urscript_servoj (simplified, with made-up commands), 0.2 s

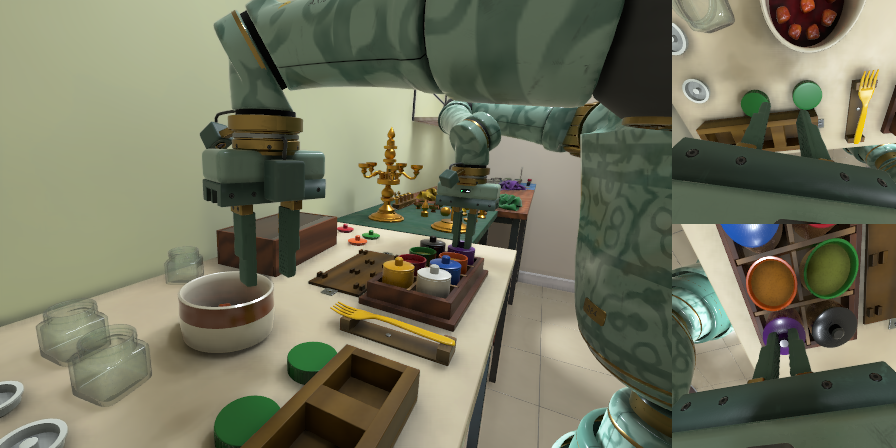R joints 114 42 -108 138 117 -91 53, 338 -147 78, 0 1 -100, 93 -38 0, 12. L joints 103 35 -88 72 130 -116 35, 601 245 137, 0 0 -100, -66 -75 0, 34. Torso joints 275. Base. Camera 473 568 265, 17 -96 -22, -98 -18 3
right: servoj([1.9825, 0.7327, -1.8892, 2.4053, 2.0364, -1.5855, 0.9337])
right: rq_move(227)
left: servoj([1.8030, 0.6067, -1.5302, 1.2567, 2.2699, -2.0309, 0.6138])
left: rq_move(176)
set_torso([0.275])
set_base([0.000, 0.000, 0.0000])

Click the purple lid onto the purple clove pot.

right: servoj([1.9749, 0.7360, -1.8912, 2.4059, 2.0255, -1.5817, 0.9314])
right: rq_move(176)
left: servoj([1.8036, 0.6055, -1.5303, 1.2550, 2.2709, -2.0319, 0.6137])
set_base([0.000, 0.000, 0.0005])
